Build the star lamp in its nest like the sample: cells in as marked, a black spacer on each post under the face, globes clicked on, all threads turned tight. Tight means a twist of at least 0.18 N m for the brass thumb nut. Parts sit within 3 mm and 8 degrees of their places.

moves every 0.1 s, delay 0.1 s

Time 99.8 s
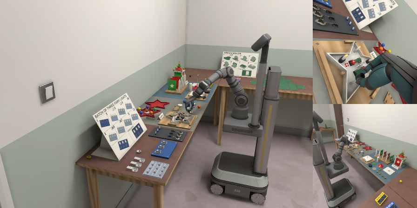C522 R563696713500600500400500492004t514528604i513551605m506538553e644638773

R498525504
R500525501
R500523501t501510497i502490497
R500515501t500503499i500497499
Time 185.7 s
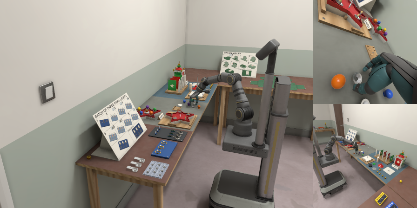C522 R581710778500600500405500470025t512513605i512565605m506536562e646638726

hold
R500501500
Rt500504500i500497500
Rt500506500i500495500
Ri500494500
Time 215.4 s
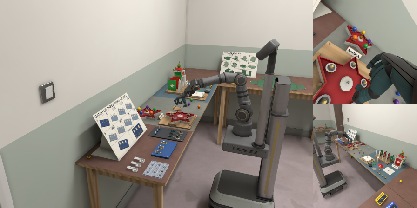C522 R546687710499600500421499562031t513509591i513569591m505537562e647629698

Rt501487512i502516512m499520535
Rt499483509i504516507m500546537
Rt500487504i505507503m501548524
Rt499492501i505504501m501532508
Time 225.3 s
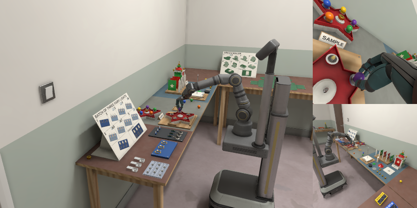C522 R547697727501600500445500583017t513523604i521553605m505552605e640632703

R500506500
Rt502514496i498491498m500496498
Rt502516496m500495498
Rt502518495i498490497m500494498
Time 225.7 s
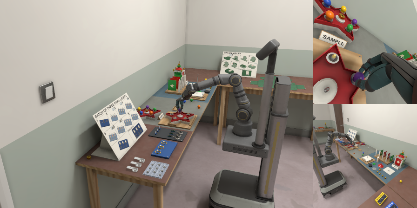C522 R547698727500600501444500583016t513524604i520552606m505551605e640632703

Rt503519494i498489496m500494497
Rm500493497
R500505501t504526489i497485494m500489495
R500506501t505532485i497482492m499487493
R500508500m499486493
R500509500
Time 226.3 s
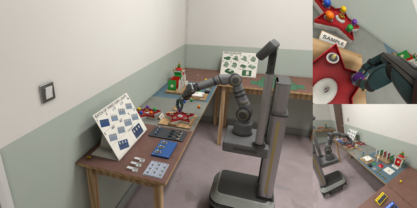C522 R547698727500600501444499583014t513525604i520551605m505552605e640632703

R500511501
R500513501
R500514501t504531486i494485494
R500515500
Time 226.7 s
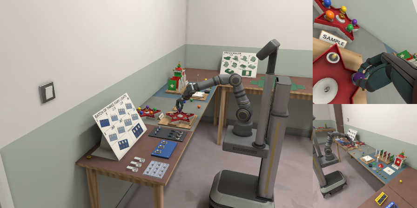C522 R547698727499600501444499583013t512525604i523550605m504551605e640632703

hold
R500516501
hold
hold
R500507501
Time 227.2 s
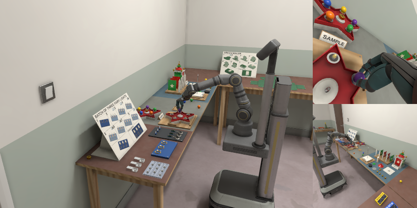C522 R547698727499600501444499583014t511525604i519552605m503551605e640632703

R500500501t504524490i499486495m501489495
R500499501t501508498i500495499m501496499
Rt500499500i500501500m500501500
Rt500498500i499502500
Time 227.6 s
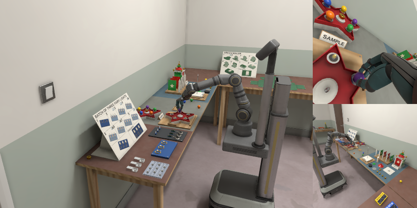C522 R547698727500600500445500583015t511524604i520552606m504552605e640632703

Rt500498500i499502500m499502500
Rt500498500i499502500m499503500
Rt500495500i499506500m500506500
Rt501494500i500508500m501507500
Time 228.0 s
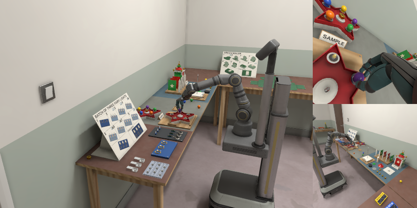C522 R547698727500600500445500583021t511521604i519555606m503554605e640632703

Rt501496500i501506500m502506500
Rt501498500
hold
Rm501501500
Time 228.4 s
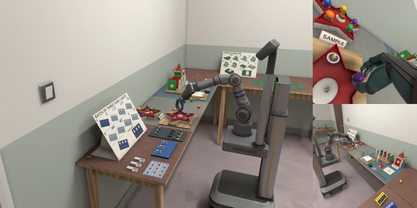C522 R547698727500600500445500583032t512517604i520562606m505561605e640632703

R501498501t501498500i500502499m501503500
R501488506
R503479514i500502500
R507481532m500501500
R511491549500501500500
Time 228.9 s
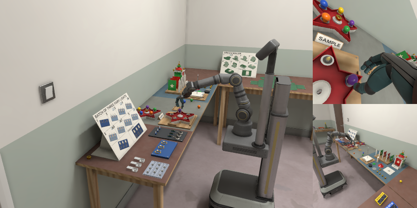C522 R548693731500600500444500583036t513515604i520564605m506564605e641631702

R514501562500502500500
R515505566500503500500
R516507568
R516507568500502501500
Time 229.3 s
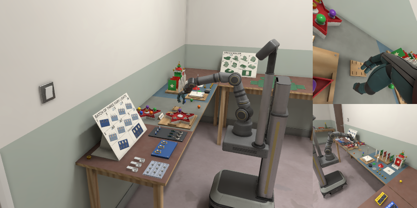C522 R553693753501600500447500585036t513515604i520564605m506564605e642632706

R516507568500503501500
R515507567
R515507564500503500500e495514532
R514507561
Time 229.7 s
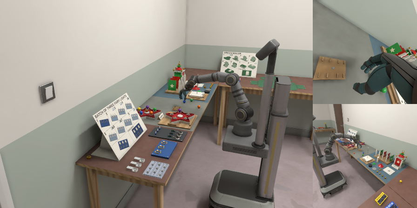C522 R558696779500600500449500586036t513515604i520564605m506564605e640635715

R513506554
R510505546
R508504535501501501500
R506503526
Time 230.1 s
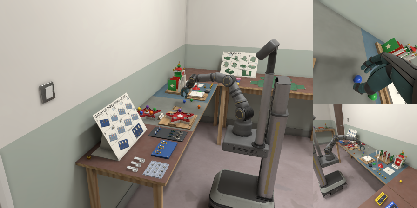C522 R563698799500600499450501587036t513515604i520564605m506564605e638641727

R503501514
R501500506500500500500
hold
R500500500
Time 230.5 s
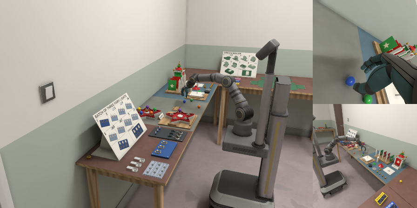C522 R564698804500600500451500587036t513515604i520564605m506564605e638644730

hold
hold
hold
R500500499
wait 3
R500511499
R500523499
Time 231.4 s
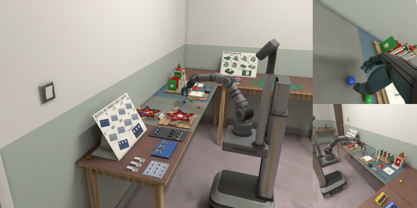C522 R564699803500600500451500587036t513515604i520564605m506564605e638644730

R500529499
R500527500
R500517500
hold
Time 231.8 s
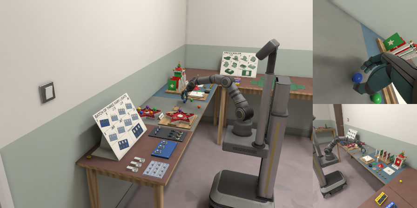C522 R564708803500600500451500587036t513515604i520564605m506564605e637645731

R500501500
Rt500503500i500497500m500497500
Rt500505500i500495500m500495500
Ri500495500
Rt500504500i500495500m500495500
